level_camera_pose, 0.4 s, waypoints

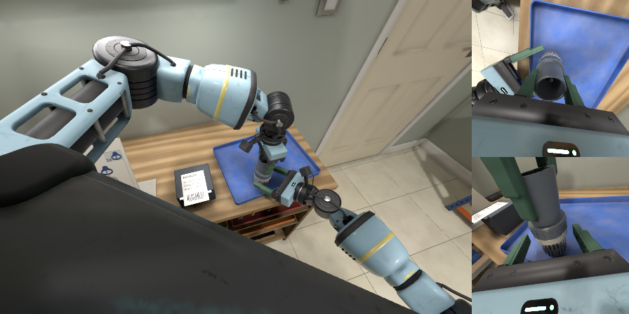R 103 534 338, -75 25 61, 63 0 78, 85. L 96 470 345, -1 100 1, -30 -1 95, 48. Base. Head 23 52. Camera 586, 0 78 62, 100 0 0
R526634334425525561563500578085 L524618336499600501470499595048 B500500500 E500500

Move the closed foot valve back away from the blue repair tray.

R538625325425524561563500578085 L524618336499600501470499595038
